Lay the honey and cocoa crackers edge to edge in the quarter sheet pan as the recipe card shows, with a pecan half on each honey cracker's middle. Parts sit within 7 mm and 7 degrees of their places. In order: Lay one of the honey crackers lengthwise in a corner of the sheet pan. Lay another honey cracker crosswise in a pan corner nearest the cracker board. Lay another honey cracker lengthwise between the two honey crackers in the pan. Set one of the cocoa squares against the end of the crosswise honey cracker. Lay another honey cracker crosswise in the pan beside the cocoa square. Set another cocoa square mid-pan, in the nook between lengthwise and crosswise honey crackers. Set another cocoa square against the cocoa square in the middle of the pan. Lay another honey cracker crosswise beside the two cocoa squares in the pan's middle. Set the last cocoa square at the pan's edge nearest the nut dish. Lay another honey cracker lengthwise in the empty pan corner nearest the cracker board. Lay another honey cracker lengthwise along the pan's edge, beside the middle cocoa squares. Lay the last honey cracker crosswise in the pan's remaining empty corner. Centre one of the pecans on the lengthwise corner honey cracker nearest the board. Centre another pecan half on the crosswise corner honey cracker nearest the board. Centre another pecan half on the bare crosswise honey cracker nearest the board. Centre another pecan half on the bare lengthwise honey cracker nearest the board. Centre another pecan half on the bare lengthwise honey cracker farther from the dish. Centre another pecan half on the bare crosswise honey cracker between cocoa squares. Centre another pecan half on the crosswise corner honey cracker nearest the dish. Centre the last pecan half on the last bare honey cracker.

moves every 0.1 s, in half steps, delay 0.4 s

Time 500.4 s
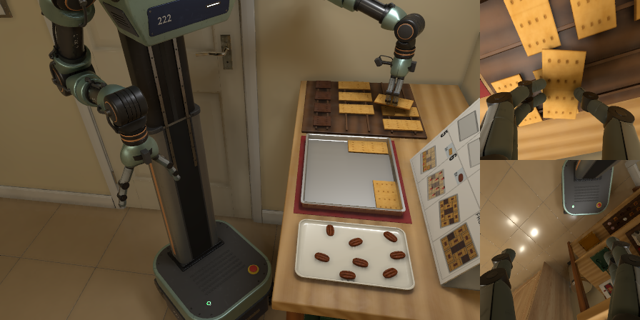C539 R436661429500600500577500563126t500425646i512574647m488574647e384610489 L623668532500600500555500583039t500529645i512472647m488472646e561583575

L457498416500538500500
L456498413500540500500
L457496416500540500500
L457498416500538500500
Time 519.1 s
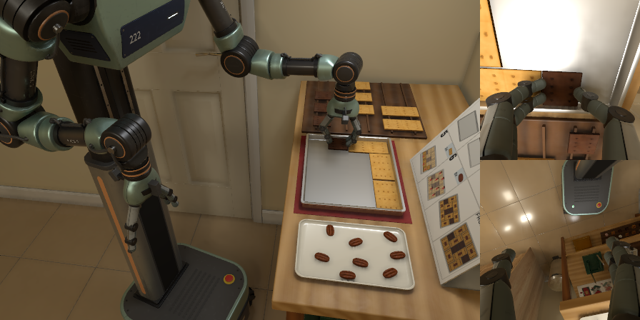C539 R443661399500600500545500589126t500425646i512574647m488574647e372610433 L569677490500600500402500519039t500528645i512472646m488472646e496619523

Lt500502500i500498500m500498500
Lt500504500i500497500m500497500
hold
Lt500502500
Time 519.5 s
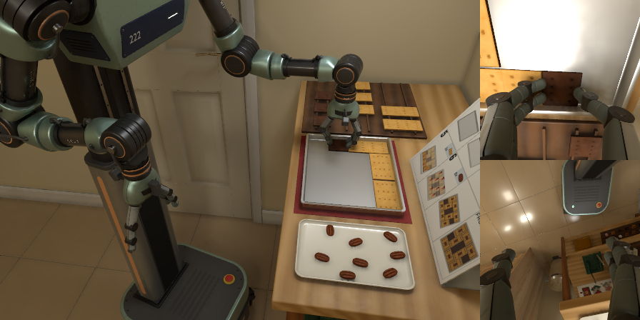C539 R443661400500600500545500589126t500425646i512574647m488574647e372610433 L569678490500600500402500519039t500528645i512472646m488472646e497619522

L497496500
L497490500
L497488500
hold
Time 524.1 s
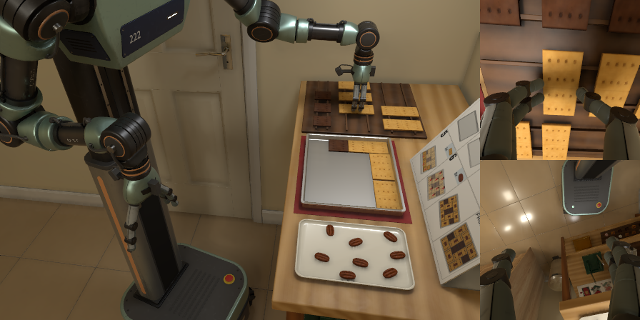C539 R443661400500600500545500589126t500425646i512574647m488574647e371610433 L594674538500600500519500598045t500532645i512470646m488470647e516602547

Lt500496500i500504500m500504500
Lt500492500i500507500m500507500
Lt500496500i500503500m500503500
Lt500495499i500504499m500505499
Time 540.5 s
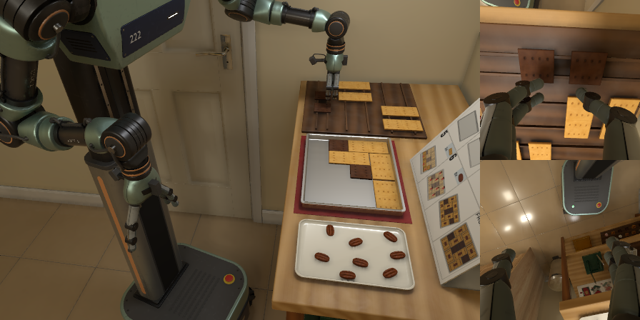C539 R443661400500600500545500589126t500425646i512574647m488574647e372610433 L574669555500600500520500598046t500532645i512469647m488469647e499594575

hold
hold
hold
hold
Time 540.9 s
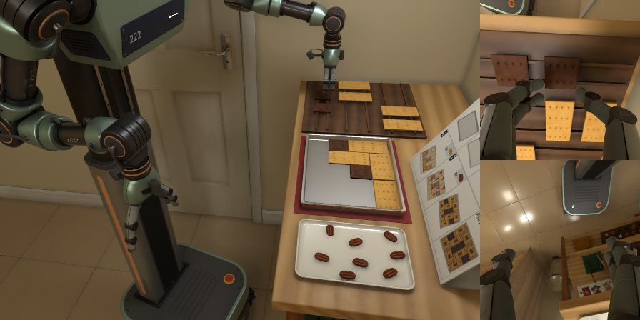C539 R443661400500600500545500589126t500425646i512574647m488574647e372610433 L574669564500600500520500598046t500532645i512469647m488469647e499589579

L498498496
L496498495
hold
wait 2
L482506502
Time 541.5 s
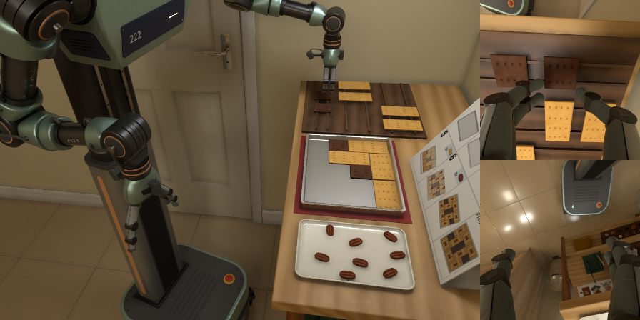C539 R443661400500600500545500589126t500425646i512574647m488574647e372610433 L574670564500600500520500598046t500532645i512469647m488469647e499589579

L469514505
L475518504
L489516502
L496518499
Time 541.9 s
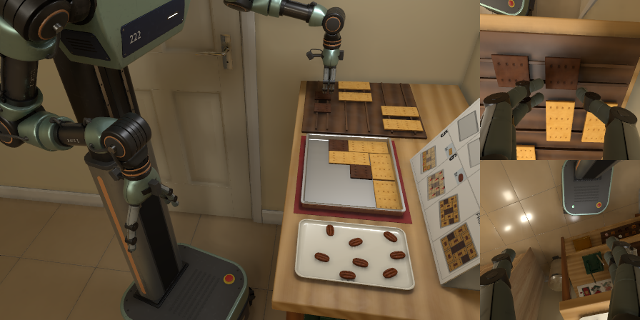C539 R443661400500600500545500589126t500425646i512574647m488574647e372610433 L574670563500600500520500598046t500532645i512469647m488469647e499590579

L500516497
L500510497
hold
hold
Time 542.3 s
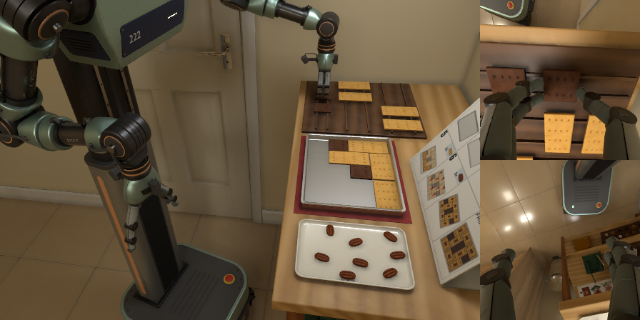C539 R443661400500600500545500589126t500425646i512574647m488574647e372610433 L570674565500600500520500598046t500532645i512469647m488469647e496589581

Lt500496500i500504500m500504500
Lt500493500i500507500m500507500
Lt500496499i500503499m500503499
Lt500494499i500504499m500504499
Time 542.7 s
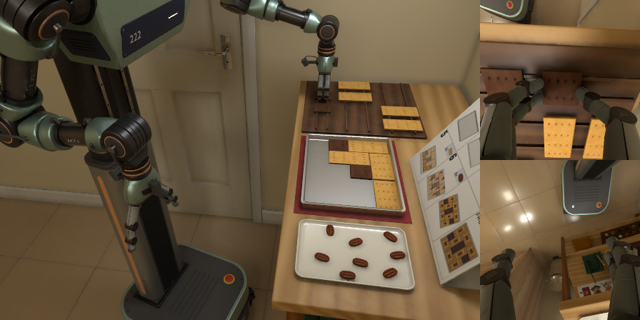C539 R443661400500600500545500589126t500425646i512574647m488574647e372610433 L570676564500600500520500598046t500532645i512469647m488469647e496591579

hold
hold
L498490499
L498482496
L498474489
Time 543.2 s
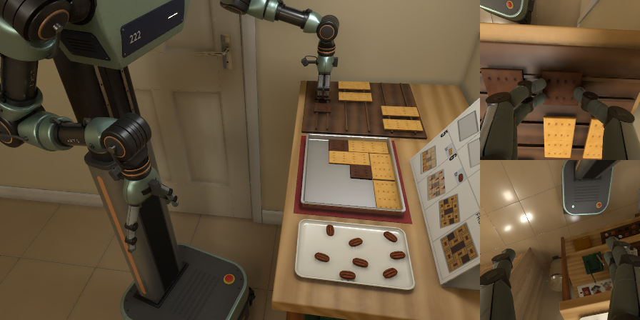C539 R443661400500600500545500589126t500425646i512574647m488574647e372610433 L570676564500600500520500598039t500528646i512472646m488472646e496591579

L496468475
L494470449500498500500
L493476427
L493486407
L491494395
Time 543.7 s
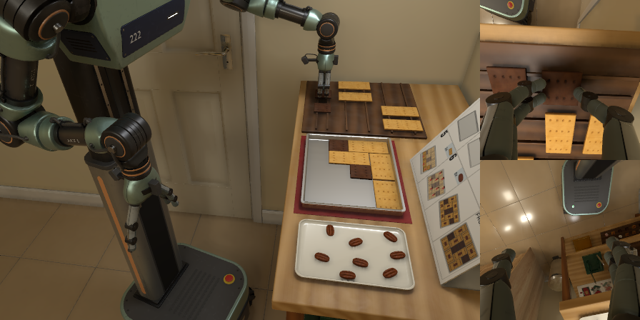C539 R443661400500600500545500589126t500425646i512574647m488574647e372610433 L570673563500600500520500598039t500528646i512472646m488472646e496589581

L489498387
L490498390
L491498391
L491498388
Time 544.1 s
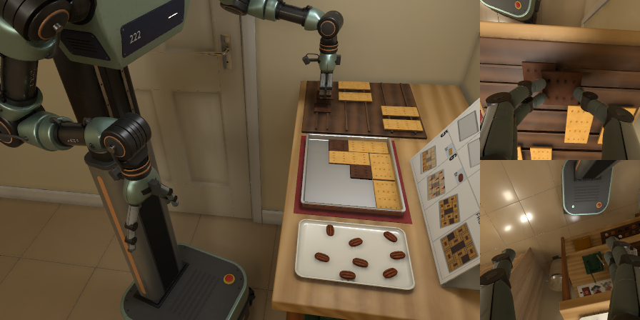C539 R443661400500600500545500589126t500425646i512574647m488574647e372610433 L569668550500600500519500598039t500528646i512472646m488472646e496593578

L490498390
L490498390
L490498390
L491498391
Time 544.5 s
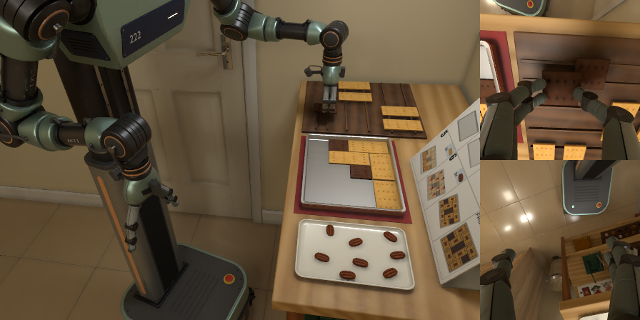C539 R443661400500600500545500589126t500425646i512574647m488574647e372610433 L567669526500600500519500598039t500528646i512472646m488472646e495608560

L490498390
L490500393
L490504393
L491506395
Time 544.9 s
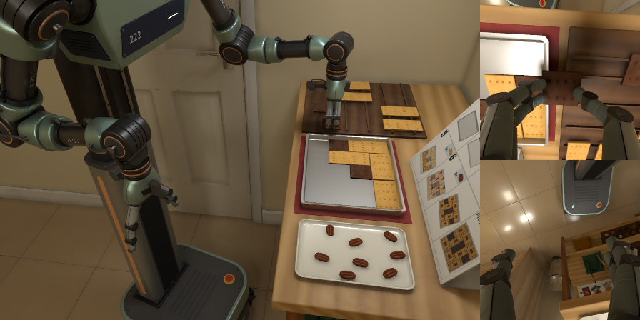C539 R443661400500600500545500589126t500425646i512574647m488574647e372610433 L565669503500600500519500598039t500528646i512472646m488472646e494618538

L491508403
L491508415
L493506441
L495502465
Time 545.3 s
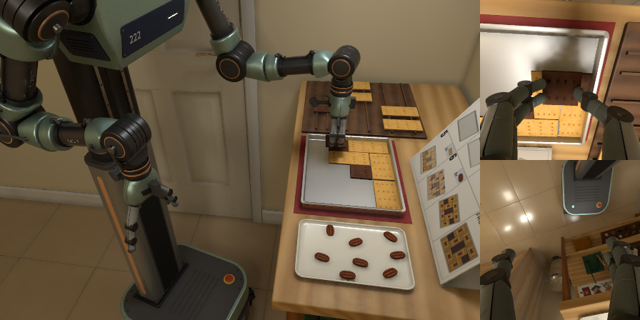C539 R443661399500600500545500589126t500425646i512574647m488574647e372610433 L564669480500600500519500598039t500528646i512472646m488472646e493620515

L498500486
L500498497
hold
hold
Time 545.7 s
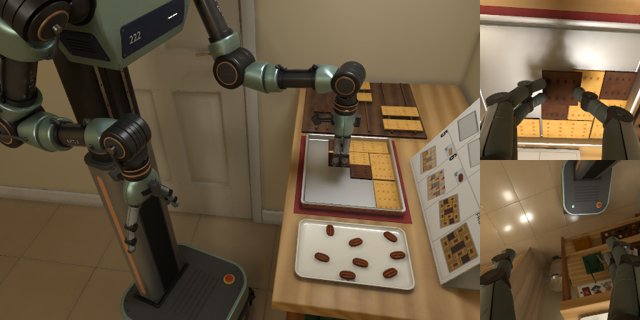C539 R443661399500600500545500589126t500425646i512574647m488574647e372610433 L563671462500600500519499598039t500528646i512472646m488472646e492617499

hold
hold
L498498503
L498498506
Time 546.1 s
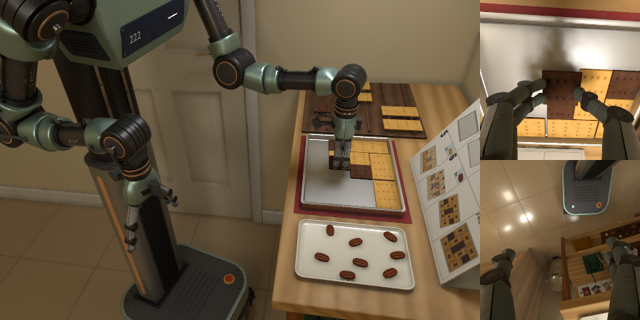C539 R443661399500600500545500589126t500425646i512574647m488574647e371610433 L563671460500600500519500598039t500528646i512472646m488472646e492617498

hold
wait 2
L500506500500502500500
L500514500500504500500
L499520502
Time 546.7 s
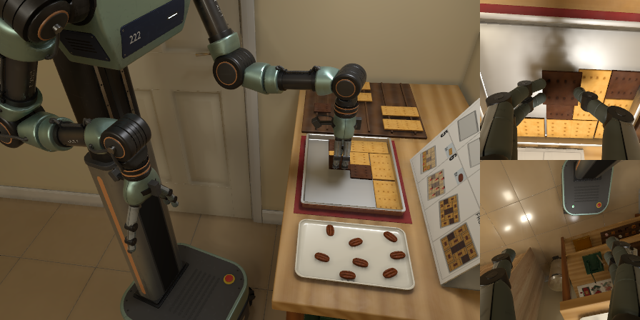C539 R443661399500600500545500589126t500425646i512574647m488574647e372610433 L563671461500600500519500598039t500528646i512472646m488472646e492617498

L499518502
L499518502
L499514502
L499510502
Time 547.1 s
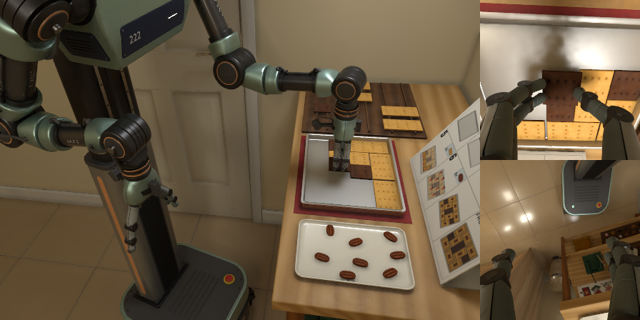C539 R443661399500600500545500589126t500425646i512574647m488574647e372610433 L563673460500600500521500598039t500528646i512472646m488472646e493617498

L497508500
L499504502
L500500503
L502498504t500497499i500502500m500502500
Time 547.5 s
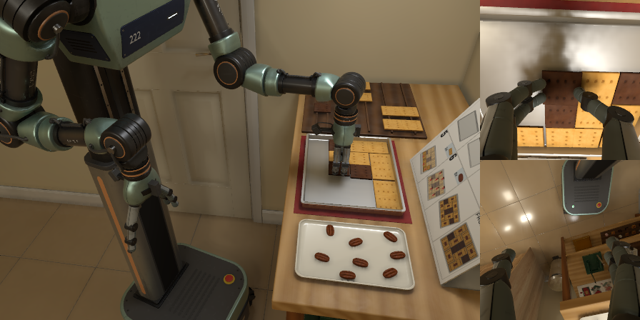C539 R443661399500600500545500589126t500425646i512574647m488574647e372610433 L563677461500600500521500598039t500528646i512472646m488472646e493617499

Lt500501499i500499500m500499500
Lt500504500i500497500m500497500
hold
hold
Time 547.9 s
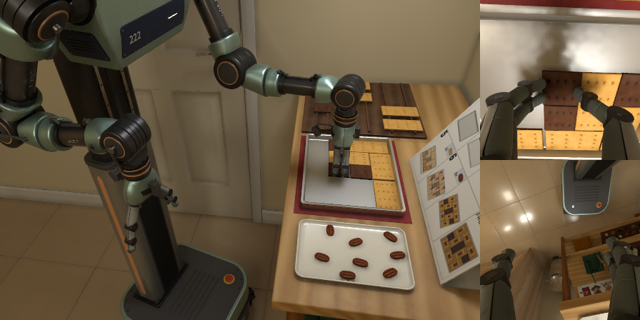C539 R443661399500600500545500589126t500425646i512574647m488574647e372610433 L563678461500600500521500598039t500528646i512472646m488472646e493617499

hold
L497494500
L497488500
hold
hold
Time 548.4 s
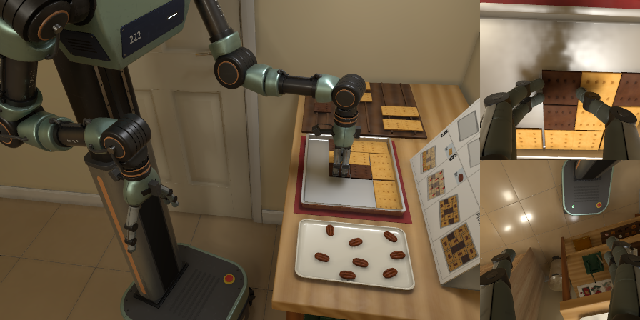C539 R443661399500600500545500589126t500425646i512574647m488574647e372610433 L563678461500600500521500598045t500532646i512469646m488469646e493617499

L499498502
hold
L499496502
L499490502
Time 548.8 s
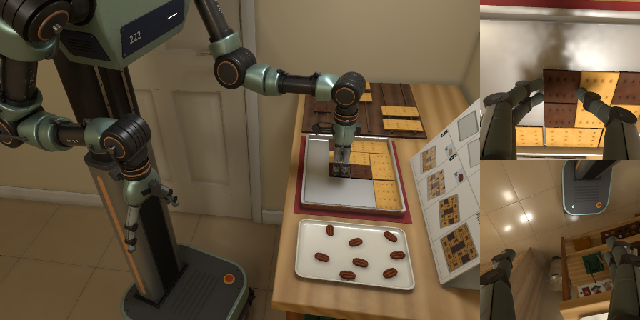C539 R443661399500600500545500589126t500425646i512574647m488574647e372610433 L563677461500600500521500598046t500532646i512469646m488469646e493617499

L499480504
L502472511
L507468525
L517470549
L526476570
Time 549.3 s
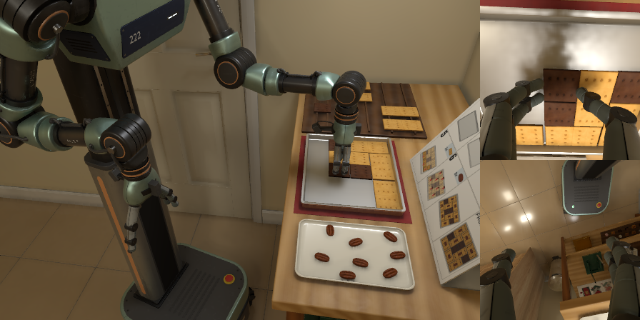C539 R443661399500600500545500589126t500425646i512574647m488574647e372610433 L563676461500600500521500598046t500532646i512469646m488469646e493617499

L534486588
L537494600
L539500604
L539498604
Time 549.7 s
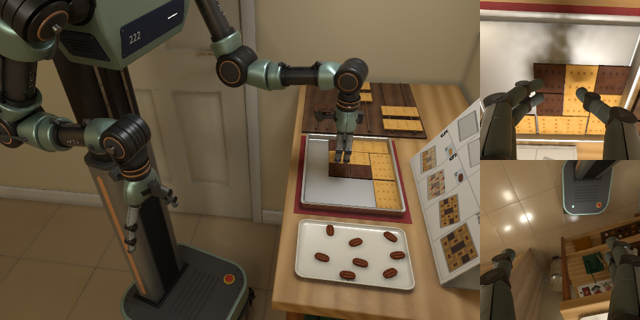C539 R443661399500600500545500589126t500425646i512574647m488574647e372610433 L566670468500600500521500598046t500532646i512469646m488469646e494617503

L539498601
L541498605
L539498601500498500500
L541496605
